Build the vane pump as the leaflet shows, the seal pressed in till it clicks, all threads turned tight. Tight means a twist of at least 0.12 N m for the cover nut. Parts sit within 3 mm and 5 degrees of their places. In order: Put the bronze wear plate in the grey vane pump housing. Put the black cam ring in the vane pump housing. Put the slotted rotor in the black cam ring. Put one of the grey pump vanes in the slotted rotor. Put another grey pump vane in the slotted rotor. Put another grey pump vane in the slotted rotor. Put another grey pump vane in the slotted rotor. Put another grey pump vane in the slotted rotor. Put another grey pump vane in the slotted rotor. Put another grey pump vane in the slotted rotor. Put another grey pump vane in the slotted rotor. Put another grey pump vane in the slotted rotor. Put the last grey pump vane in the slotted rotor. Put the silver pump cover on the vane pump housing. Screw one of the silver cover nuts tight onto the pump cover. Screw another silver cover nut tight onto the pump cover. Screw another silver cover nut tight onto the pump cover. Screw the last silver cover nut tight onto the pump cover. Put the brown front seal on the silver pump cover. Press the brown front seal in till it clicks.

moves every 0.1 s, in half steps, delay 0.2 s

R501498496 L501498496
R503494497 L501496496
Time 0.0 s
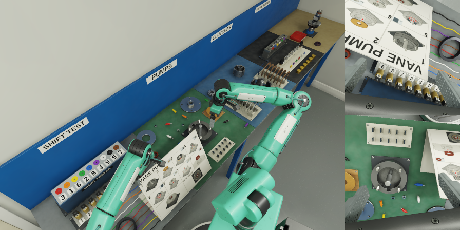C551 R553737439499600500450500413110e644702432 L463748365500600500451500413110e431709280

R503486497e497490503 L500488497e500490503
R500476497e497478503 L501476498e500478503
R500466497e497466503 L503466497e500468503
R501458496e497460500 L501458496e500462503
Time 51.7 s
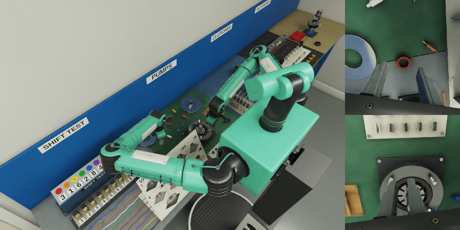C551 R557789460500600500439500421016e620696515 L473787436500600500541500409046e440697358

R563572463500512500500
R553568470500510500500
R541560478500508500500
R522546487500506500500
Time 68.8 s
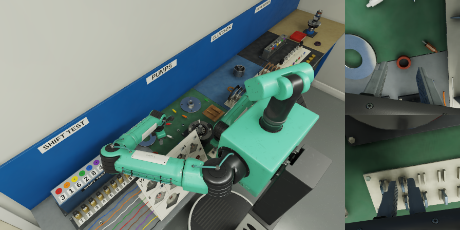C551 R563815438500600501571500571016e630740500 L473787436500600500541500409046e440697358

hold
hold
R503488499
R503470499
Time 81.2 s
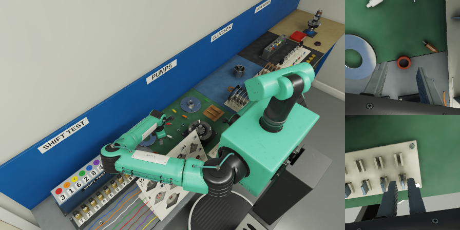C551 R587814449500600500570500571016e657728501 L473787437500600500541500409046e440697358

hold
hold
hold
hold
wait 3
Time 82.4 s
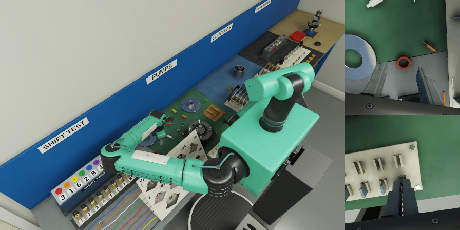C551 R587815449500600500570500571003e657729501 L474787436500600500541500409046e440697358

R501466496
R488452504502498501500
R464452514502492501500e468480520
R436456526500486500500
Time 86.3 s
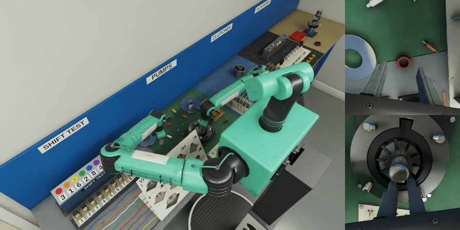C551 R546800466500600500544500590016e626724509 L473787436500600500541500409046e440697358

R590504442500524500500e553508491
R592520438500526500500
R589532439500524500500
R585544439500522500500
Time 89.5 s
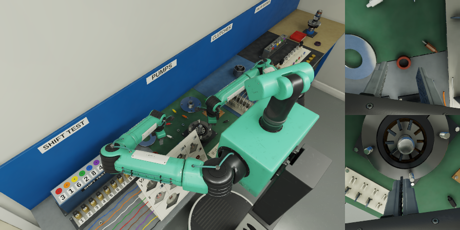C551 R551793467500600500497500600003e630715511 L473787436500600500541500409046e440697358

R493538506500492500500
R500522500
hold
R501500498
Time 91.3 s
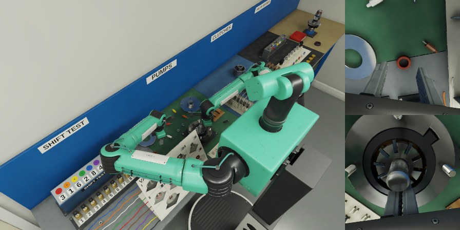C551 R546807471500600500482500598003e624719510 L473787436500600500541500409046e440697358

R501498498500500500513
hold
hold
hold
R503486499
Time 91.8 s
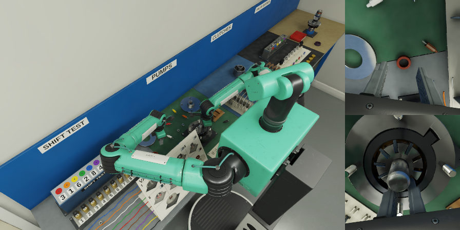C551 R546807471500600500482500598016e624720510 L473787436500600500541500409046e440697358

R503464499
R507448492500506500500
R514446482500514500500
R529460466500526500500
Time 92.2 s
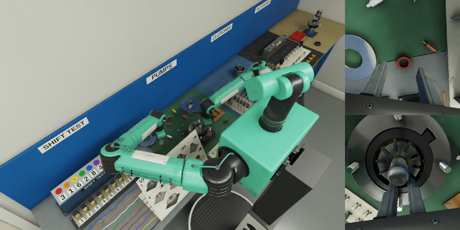C551 R546802472500600500483500599016e625718511 L473787436500600500541500409046e440697358

R545478447500540500500
R559502433500552500500e525524491
R564518427500558500500e524536484
R565530425500560500500e525546480
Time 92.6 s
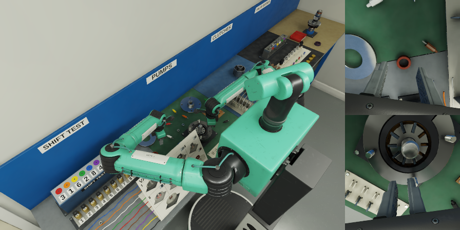C551 R553796463500600500505500600016e629717511 L473787436500600500541500409046e440697358

R565536425500560500500
R561540430500558500500
R555538434500552500500
R546538445500542500500
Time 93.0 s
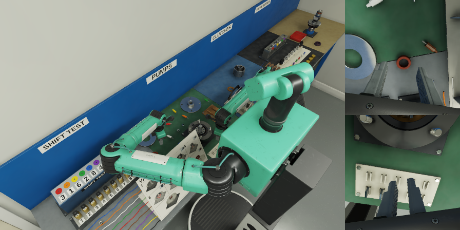C551 R567802448500600500546500589016e635726507 L473787436500600500541500409046e440697358

R534536460500532500500
R518534477500520500500
R506532490e499512493
R501524496
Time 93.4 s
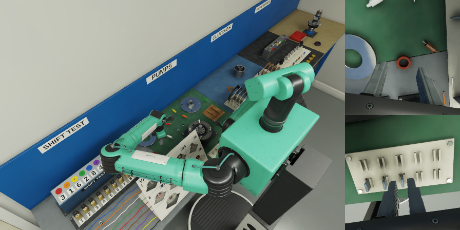C551 R575810438500600501569500572016e641737501 L473787436500600500541500409046e440697358

R503514499
hold
R501500498
hold
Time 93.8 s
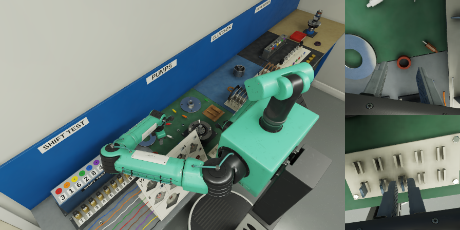C551 R575815437500600500570500571016e641739499 L473787436500600500541500409046e440697358

hold
hold
R501500498500500500484
hold
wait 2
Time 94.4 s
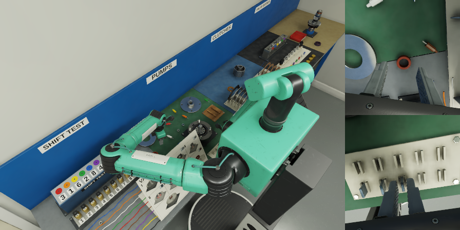C551 R575815437500600500570500571004e641739499 L473787436500600500541500409046e440697358

R501486498
R503466499
R499450504500496500500
R491446511501486498500
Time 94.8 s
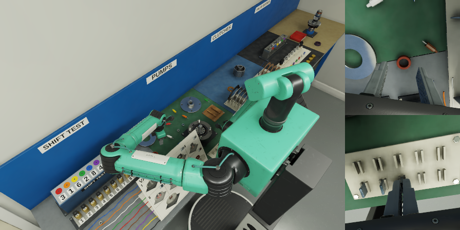C551 R575814437500600500570500571003e641739499 L473787436500600500541500409046e440697358

R479444524500470500500
R467440539500452500500e473442534
R461440549500440500500
R457442554500434500500
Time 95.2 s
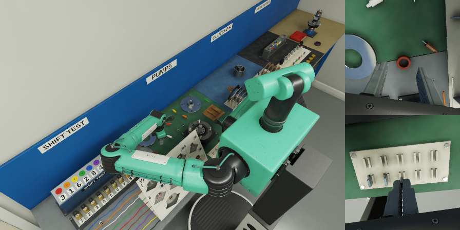C551 R573804440500600500562500578003e640733503 L473787436500600500541500409046e440697358

R456444556500434500500
R454446555502432501500
R455452553502432501500
R457458554500432500500e478444517
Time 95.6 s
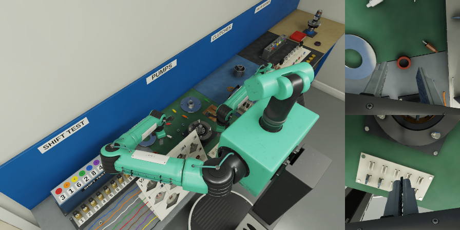C551 R564792451500600500522500598003e635720510 L473787436500600500541500409046e440697358

R456466556501434498500
R454478555500434500500
R456500551500436500500
R462526547500440500500
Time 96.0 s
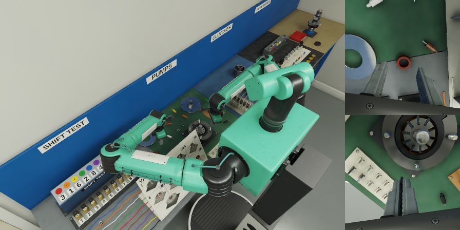C551 R555783463500600501473499596003e630709513 L473787436500600500541500409046e440697358

R469552539502450501500
R479574526502466501500
R488578513500480500500e479528494
R496564505499490502500
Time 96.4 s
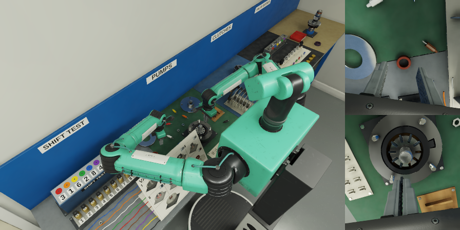C551 R546787474500600500436500577003e626707514 L473787436500600500541500409046e440697358

R499540502
R501518498
hold
hold
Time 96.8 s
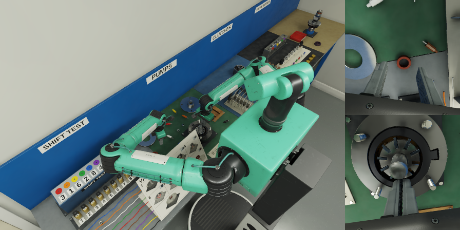C551 R544801476500600500429500570003e623712512 L473787436500600500541500409046e440697358

R501498498
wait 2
R501500498500498500500
R500502500500496500500
R500508500
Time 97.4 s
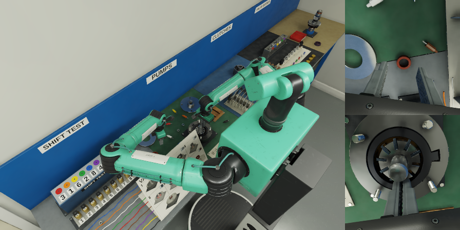C551 R544802476500600500429499571003e623713512 L473787436500600500541500409046e440697358

R501514498
R501518498
R499518497
R500514496
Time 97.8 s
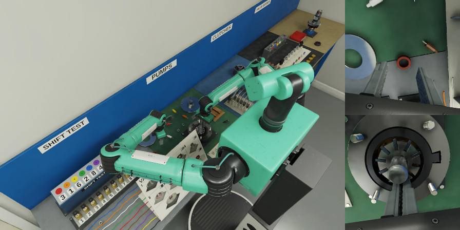C551 R544804476500600500428500569003e623714512 L473787436500600500541500409046e440697358

hold
hold
R501498498
hold
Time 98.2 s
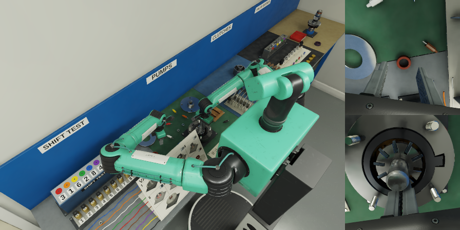C551 R544807476500600500428500569003e622715511 L473787436500600500541500409046e440697358

hold
R501500498500500500513
hold
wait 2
R501484498
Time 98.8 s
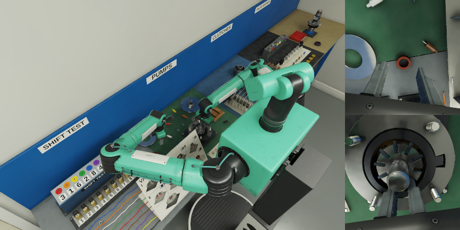C551 R544807475500600500428500569016e622715511 L473787436500600500541500409046e440697358

R501458498
R501428496500498500500
R504404495501496498500
R510392487500488500500e508446512
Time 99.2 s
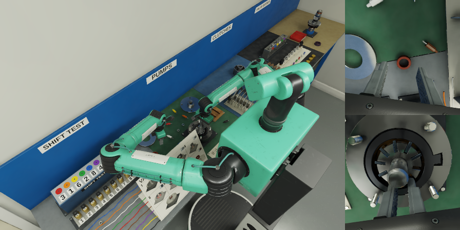C551 R544803475500600500428500569016e622714512 L473787437500600500541500409046e440697358

R517396474500476500500e506444511
R525424458500460500500
R534460443501444498500
R540498432501434498500
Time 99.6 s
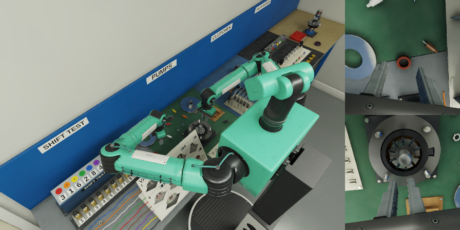C551 R546783473499600500422499563016e625703515 L473787436500600500541500409046e440697358

R542526428500428500500
R543548427500426500500
R544562427498426499500e471528492
R544570427498428499500
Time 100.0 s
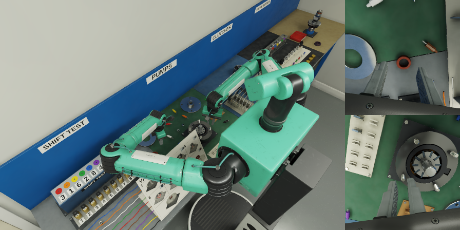C551 R553780460500600501402499522016e624702515 L473787436500600500541500409046e440697358

R543572427500428500500
R542572428500430500500
R540570432500434500500
R536566443500444500500
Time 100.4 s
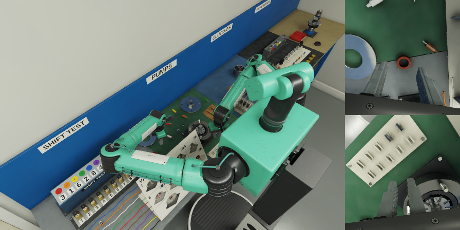C551 R562795445500600501405500469016e618710513 L473787436500600500541500409046e440697358

R526556457500456500500
R518546473500472500500
R510540487
R504530495500498500500
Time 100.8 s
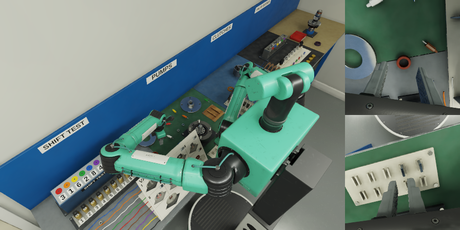C551 R569809433500600501426500433016e610720509 L473787436500600500541500409046e440697358

R501516498
Re493494501
hold
hold
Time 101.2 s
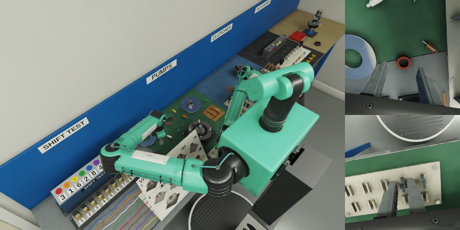C551 R570815432500600501429500429016e609724507 L473787436500600500541500409046e440697358

hold
hold
R503498499500500500484
hold
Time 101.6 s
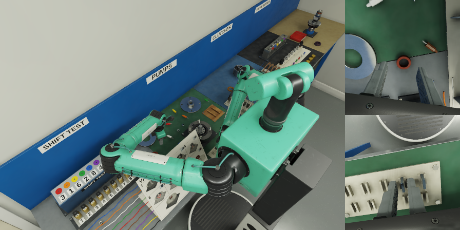C551 R570815432500600501429500429016e608723507 L473787436500600500541500409046e440697358

R501500498
hold
R501488498
R503466499
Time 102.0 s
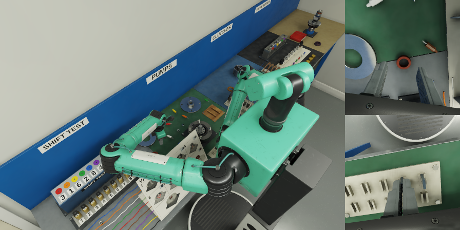C551 R570815432500600501429500429003e608723507 L473787436500600500541500409046e440697358

R496444509498506499500
R486434524497514497500
R474430543495526496500
R466426557494534493500
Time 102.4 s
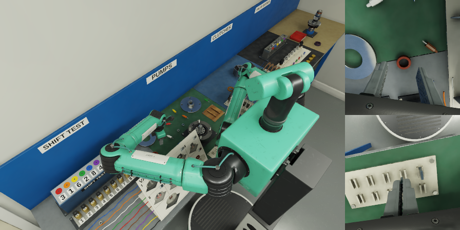C551 R569807433500600500427500431003e609719509 L473787436500600500541500409046e440697358

R460426568491540494500
R455426568491540494500
R455428568491540496500
R455428568491542496500
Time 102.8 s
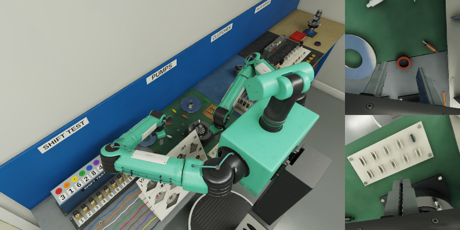C551 R561792446503600494412500452003e616706513 L473787436500600500541500409046e440697358

R457428569491542496500e532454506
R455428568490542498500e526456504
R456434566492540499500e520462504
R458444561492536499500
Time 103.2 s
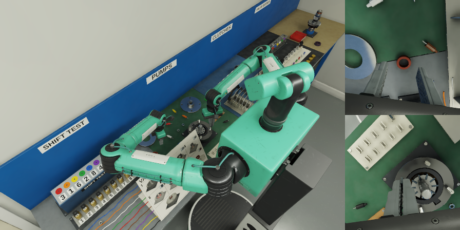C551 R552777461503599486402500480003e624696516 L473787436500600500541500409046e440697358

R465474550492532499500
R470516542493526501500
R478560532495520502500
R485590522497514501500
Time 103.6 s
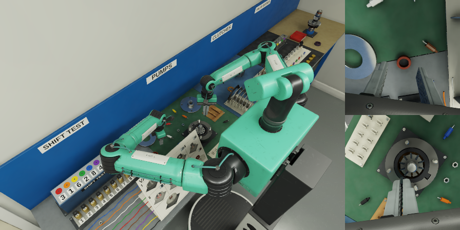C551 R543768473499598479400500505003e628690516 L473787436500600500541500409046e440697358

R491604511500508500500
R496608505500504500500e477550493
R499594502e480544492
R500572500501502503500e481534493
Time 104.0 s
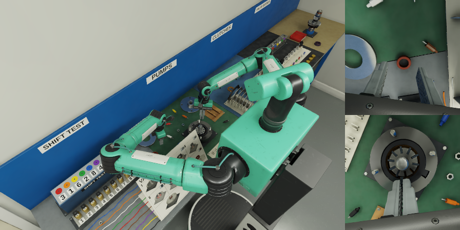C551 R540787478497597477401500514003e626699515 L473787436500600500541500409046e440698358

R501544498
R501520498
R501506498
R501500498
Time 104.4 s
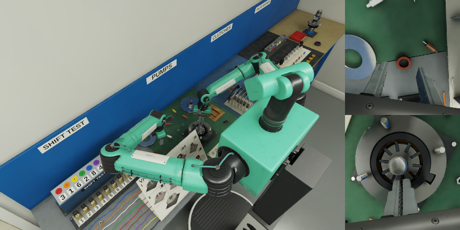C551 R540801478496597477401500516003e623706514 L473787436500600500541500409046e440697358

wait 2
R499498497
R499502497500498500500
R501506498
R502510501503500499500
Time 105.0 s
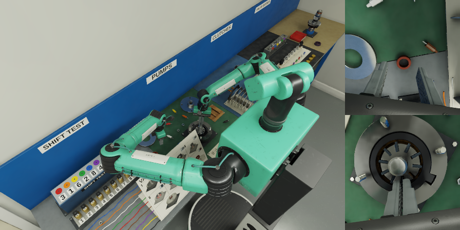C551 R540802478496597477401500515003e622707514 L473787436500600500541500409046e440697358

R501512498514500497500
R500512494525500497500
R499510491529500497500
R499508491527500496500
